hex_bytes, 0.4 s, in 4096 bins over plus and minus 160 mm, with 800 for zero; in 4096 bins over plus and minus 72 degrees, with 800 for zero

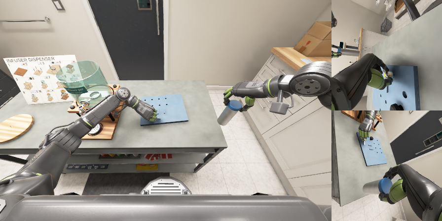R 289 357 311, 12 98 13, -72 -1 70, 44, tips 15 13 124, 24 72 125, 6 73 125, -10 42 56, -22 42 51. L -82 558 387, 35 87 35, -71 0 70, 11, tips 15 -29 124, 15 -65 126, 6 -44 74, -10 -40 66, -22 -39 59. Base. Head 0 52. Camera 600, 0 78 62, 100 0 0

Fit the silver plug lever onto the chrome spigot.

800800800800800800B038008008008008008008008008008008008008008008007E87FA7D5800800800FFF8067BE7EF80682F7F18017FE7D18008007DA80C7F37DA800800800800800
